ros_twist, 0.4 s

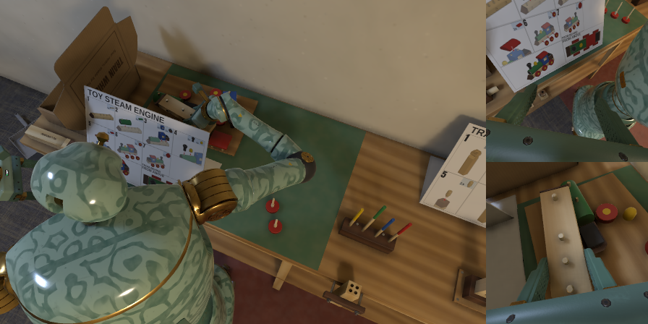R 511 -306 74, 57 40 -72, 58 -82 0, 50. L 369 143 218, -5 -71 -70, -100 7 0, 84. Base. Camera -233 -185 1131, 42 -18 -89, -40 -91 -1

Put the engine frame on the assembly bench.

right_twist: {linear: {x: -0.141, y: -0.180, z: 0.066}, angular: {x: 0.06, y: -0.07, z: -0.52}}
right_gripper: {position: 0.040}
left_twist: {linear: {x: 0.000, y: 0.000, z: 0.000}, angular: {x: 0.00, y: 0.00, z: 0.00}}
left_gripper: {position: 0.084}
cmd_vel: {linear: {x: 0.000, y: 0.000}, angular: {z: 0.000}}
